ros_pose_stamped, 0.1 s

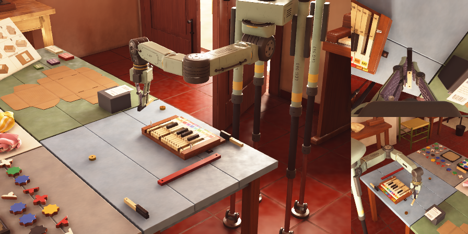R 451 -429 98, 1 0 -100, 9 -100 1, 10. Base. Camera 2043 743 999, -76 -48 -45, -52 85 -3
pose: {position: {x: 0.4513, y: -0.4285, z: 0.0979}, orientation: {x: 0.999, y: 0.043, z: 0.003, w: 0.003}}
gripper: {position: 0.0100}
base: {forward: 0.0000, left: 0.0000, turn_left: 0.000}

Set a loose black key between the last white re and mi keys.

pose: {position: {x: 0.4573, y: -0.4049, z: 0.0979}, orientation: {x: 0.963, y: 0.270, z: -0.001, w: 0.001}}
gripper: {position: 0.0002}
base: {forward: -0.0003, left: 0.0000, turn_left: 0.000}
